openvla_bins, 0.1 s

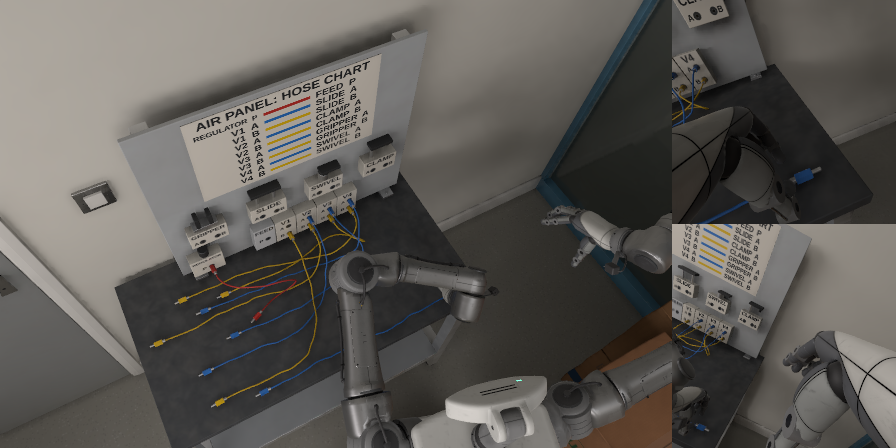R 549 43 1380, -29 37 88, -42 -88 24, 104, tips 9 -10 133, 25 112 135, 6 113 135, -11 113 131. L 359 196 1707, 27 35 90, 48 76 -44, 13, tips 16 -30 122, 18 -71 123, 7 -47 80, -11 -43 71. Base. Camera 1598, 2 -50 -87

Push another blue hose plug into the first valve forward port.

128 128 128 128 128 128 255 128 128 128 128 128 128 128 128 128 128 128 128 128 128 129 128 128 128 30 128 128 128 128 128 128 128 128 128 128 128 128 128 128 128
